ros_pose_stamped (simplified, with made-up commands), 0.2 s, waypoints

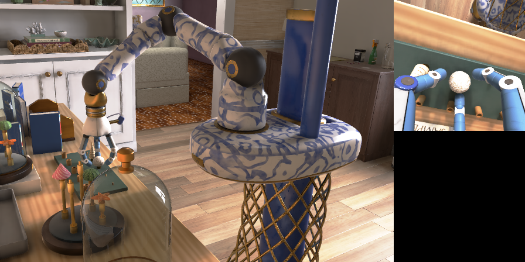R 404 -282 42, 0 0 -100, 25 97 0, 49, tips 0 -32 147, 28 16 146, -28 16 146. Base. Camera 731 856 547, -49 -81 -33, -86 51 4
pose: {position: {x: 0.4043, y: -0.2821, z: 0.0425}, orientation: {x: 0.128, y: 0.992, z: -0.002, w: 0.002}}
gripper: {position: 0.0485}
thumb: {thumb_x: 0.0000, thumb_y: -0.0324, thumb_z: 0.1467}
index: {index_x: 0.0278, index_y: 0.0161, index_z: 0.1464}
middle: {middle_x: -0.0277, middle_y: 0.0164, middle_z: 0.1464}
base: {forward: 0.0000, left: 0.0000, turn_left: 0.000}

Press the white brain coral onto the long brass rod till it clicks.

pose: {position: {x: 0.4044, y: -0.2823, z: 0.0426}, orientation: {x: 0.128, y: 0.992, z: -0.002, w: 0.002}}
gripper: {position: 0.0394}
thumb: {thumb_x: 0.0000, thumb_y: -0.0272, thumb_z: 0.1467}
index: {index_x: 0.0238, index_y: 0.0141, index_z: 0.1464}
middle: {middle_x: -0.0237, middle_y: 0.0134, middle_z: 0.1464}
base: {forward: 0.0000, left: -0.0001, turn_left: 0.000}
